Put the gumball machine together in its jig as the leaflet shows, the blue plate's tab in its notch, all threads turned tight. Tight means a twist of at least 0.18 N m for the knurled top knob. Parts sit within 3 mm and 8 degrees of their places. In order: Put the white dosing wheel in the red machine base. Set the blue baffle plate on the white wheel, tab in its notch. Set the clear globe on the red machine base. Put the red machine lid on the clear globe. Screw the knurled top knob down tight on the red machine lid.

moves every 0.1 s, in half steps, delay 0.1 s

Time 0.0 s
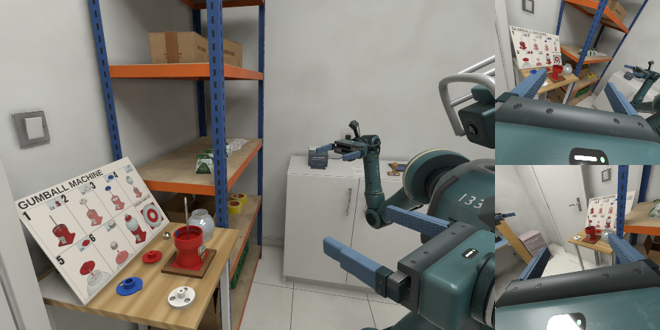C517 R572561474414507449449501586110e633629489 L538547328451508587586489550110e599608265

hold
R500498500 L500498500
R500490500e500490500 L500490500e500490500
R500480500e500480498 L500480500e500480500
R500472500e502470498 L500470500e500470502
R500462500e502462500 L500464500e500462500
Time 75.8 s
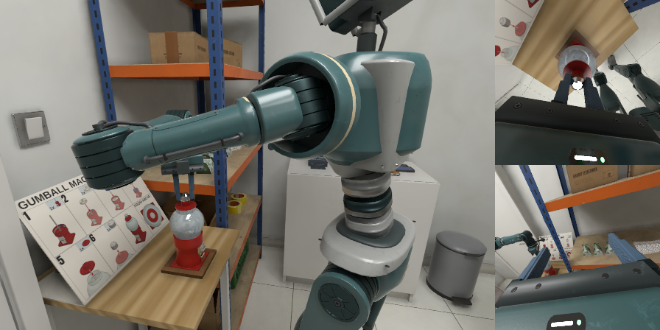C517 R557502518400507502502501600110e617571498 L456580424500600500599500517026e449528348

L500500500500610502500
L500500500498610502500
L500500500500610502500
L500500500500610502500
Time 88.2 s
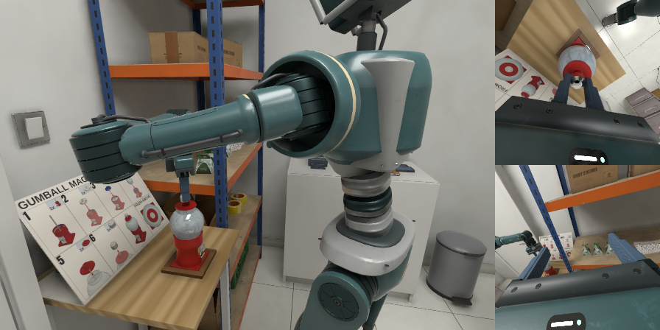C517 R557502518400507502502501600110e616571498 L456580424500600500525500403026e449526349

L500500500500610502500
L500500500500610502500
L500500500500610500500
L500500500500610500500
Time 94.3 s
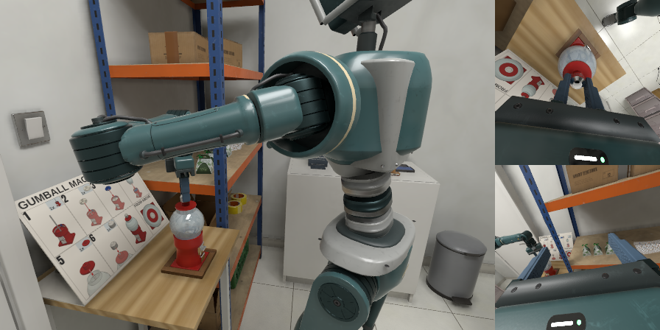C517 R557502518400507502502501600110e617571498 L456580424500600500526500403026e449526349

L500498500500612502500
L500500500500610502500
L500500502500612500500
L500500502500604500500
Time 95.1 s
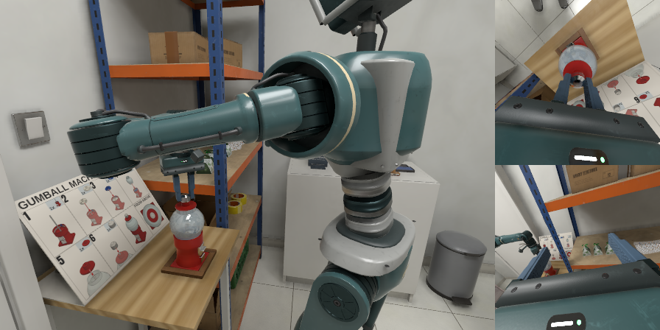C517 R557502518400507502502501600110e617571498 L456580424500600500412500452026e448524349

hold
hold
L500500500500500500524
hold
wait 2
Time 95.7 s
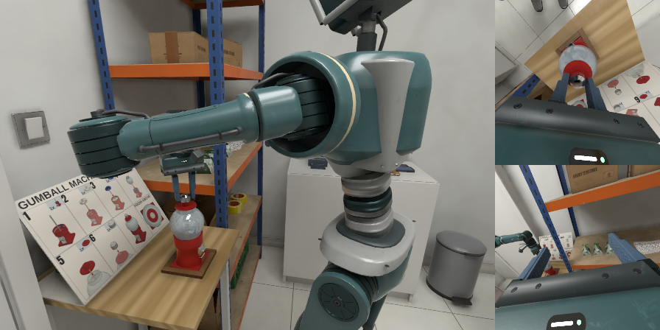C517 R557502518400507502502501600110e617571498 L456580424500600500412500453036e448524349

hold
hold
L500498500500500500540
L500490500500500500540
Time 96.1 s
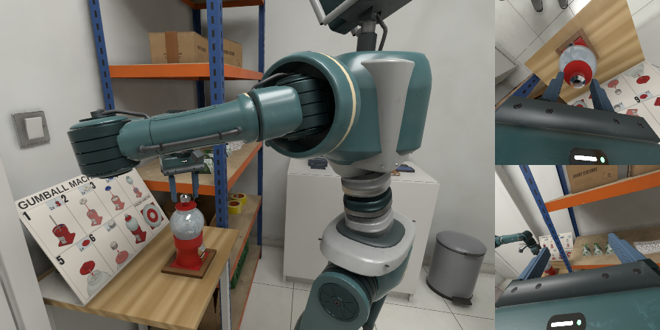C517 R557502518400507502502501600110e617571498 L456580424500600500412500453050e448524349

L500478500500500500540
L503460497500500500540
L509446494500500500538
L526446478
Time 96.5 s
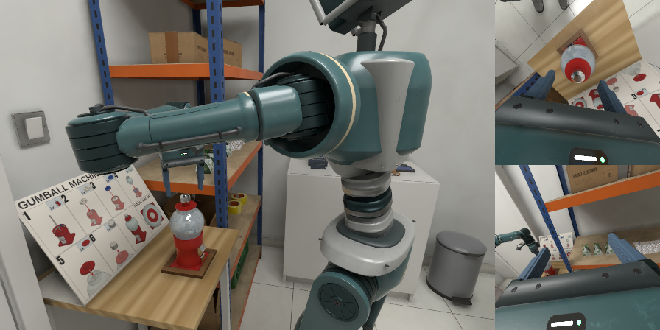C517 R557502518400507502502501600110e617571498 L457573423500600500412500453086e448522348

L543452462
L557460451
L564464445
L559470450
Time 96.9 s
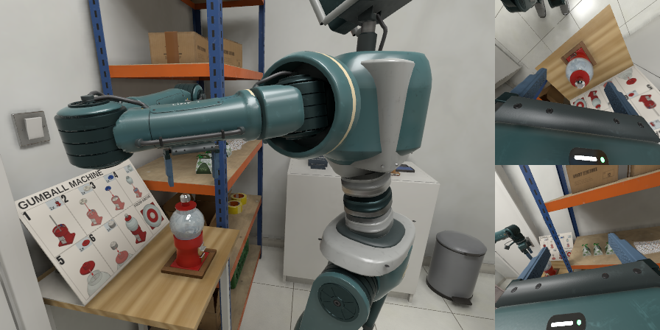C517 R557502518400507502502501600110e617571498 L467563414500600500412500453110e449518343

L550476458
L536482469
L520490481
L508496492
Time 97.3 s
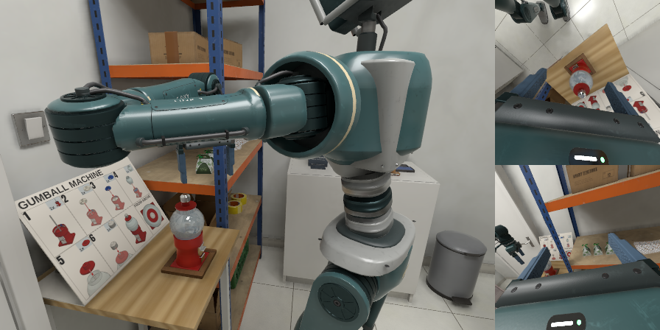C517 R557502518400507502502501600110e617571498 L477558406500600500412500453110e451515336

hold
hold
hold
hold
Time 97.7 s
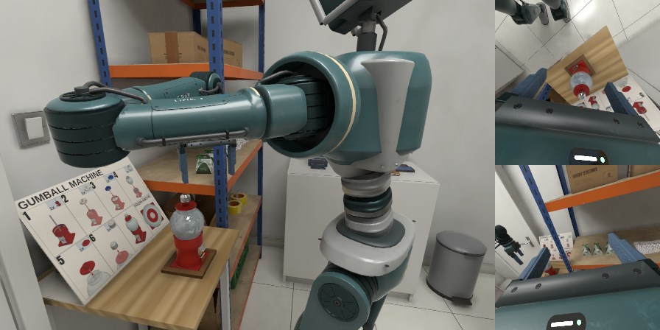C517 R557502518400507502502501600110e617571498 L477558406500600500412500453110e451515336

hold
hold
hold
hold
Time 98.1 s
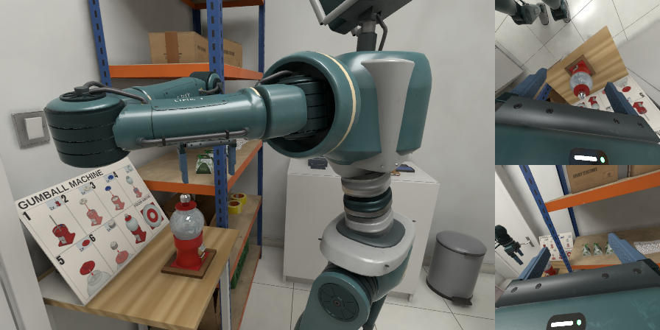C517 R557502518400507502502501600110e617571498 L477558406500600500412500453110e451515336

done
